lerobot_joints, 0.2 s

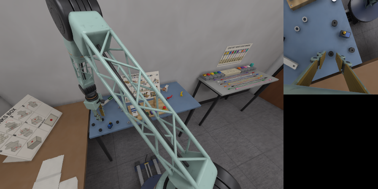R joints -28 50 104 -2 27 -31, 714 361 56, 0 -2 -100, -87 50 -1, 48. Torso joints 149. Base. Camera 60 185 826, 71 -23 -66, -31 -95 0
{"j1.pos": -28.1, "j2.pos": 50.3, "j3.pos": 103.6, "j4.pos": -1.7, "j5.pos": 26.6, "j6.pos": -30.7, "grip.pos": 27, "t1.pos": 149.0, "forward.pos": 0.0, "left.pos": 0.0, "turn_left.pos": 0.0}

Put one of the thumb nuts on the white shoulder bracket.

{"j1.pos": -27.8, "j2.pos": 50.5, "j3.pos": 104.1, "j4.pos": -0.3, "j5.pos": 25.2, "j6.pos": -32.0, "grip.pos": 27, "t1.pos": 149.1, "forward.pos": -0.1, "left.pos": 0.1, "turn_left.pos": 0.0}
